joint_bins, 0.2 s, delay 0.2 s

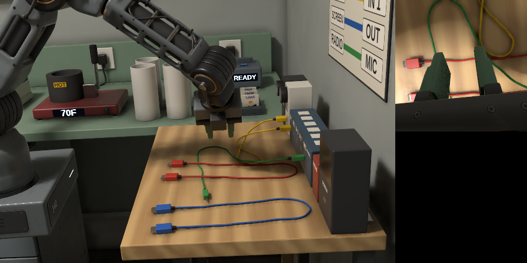R joints 11 31 96 41 63 -118, 548 17 91, 7 58 -81, 100 -9 2, 34. Torso joints 406. Camera 486 -998 442, 1 94 -33, 100 -4 -7

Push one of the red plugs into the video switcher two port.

128 137 117 96 155 75 91 128
